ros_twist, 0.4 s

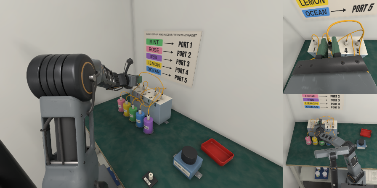R 511 345 265, 96 14 -23, 15 -99 5, 15. Base. Camera 94 -205 530, 55 69 -47, 78 -63 -2

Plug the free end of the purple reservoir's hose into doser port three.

twist: {linear: {x: 0.081, y: 0.059, z: -0.090}, angular: {x: 0.11, y: -0.21, z: -0.28}}
gripper: {position: 0.000}
cmd_vel: {linear: {x: 0.000, y: 0.000}, angular: {z: 0.000}}
